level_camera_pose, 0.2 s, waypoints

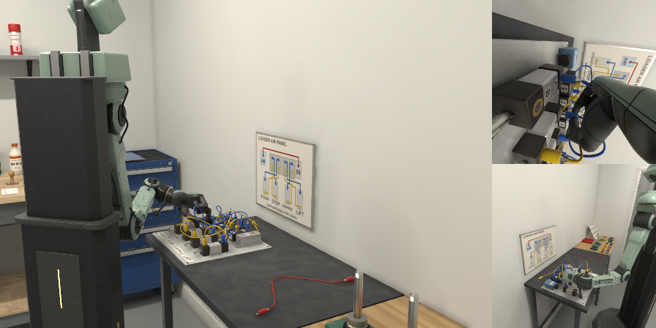R -168 583 1820, 58 49 -64, 77 -10 62, 1, tips 21 40 129, 25 66 131, 8 54 76, -14 52 67. Base. Camera 651, 0 19 98, 100 0 0
R458646705558549436577490562001t500500500i500500500m500500500r500500500 B500500500

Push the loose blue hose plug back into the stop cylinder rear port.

R459646704558549436577490562000t503512495i502490494r500499500
